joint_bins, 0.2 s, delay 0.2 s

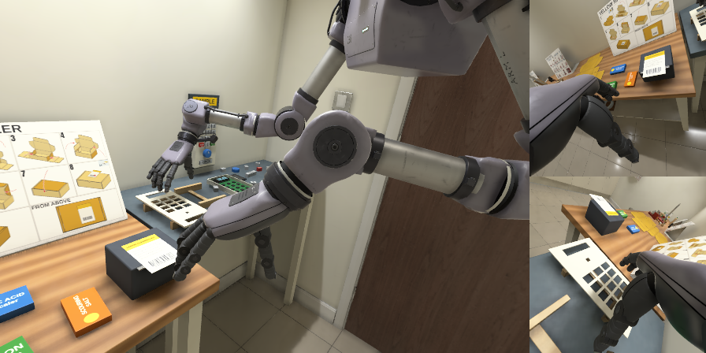R joints 18 5 76 40 -84 -74, 504 -213 86, 0 -1 -100, 31 95 -1, 96, tips 15 -25 117, 28 121 115, 5 122 116, -18 121 112, -43 116 92. L joints -42 14 139 3 -60 12, 259 300 188, 0 0 -100, -100 0 0, 96, tips 15 12 123, 26 -105 124, 5 -106 125, -16 -106 122, -40 -102 103. Torso joints 698. Base. Camera 226 636 443, 0 -95 -32, -99 -5 13

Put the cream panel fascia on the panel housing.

128 128 128 128 128 128 255 128 128 128 128 128 128 128 128 128 128 128 128 128 128 128 128 128 128 128 128 128 255 128 128 128 128 128 128 128 128 128 128 128 128 128 128 128 128 128 128 128
